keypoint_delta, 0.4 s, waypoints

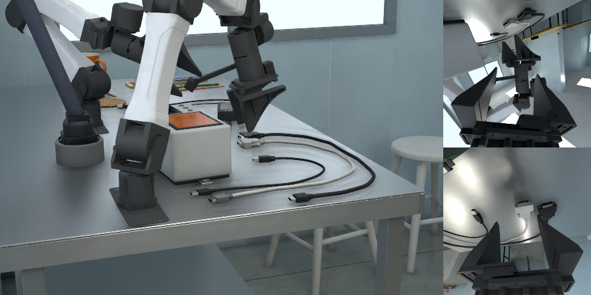R 43 392 1557, 25 97 4, -24 2 97, 75. L -82 322 1655, 83 24 -50, 55 -45 70, 75. Camera 451, 0 28 96, 100 1 0

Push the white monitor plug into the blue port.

R501502503492502523504502473 L500500500
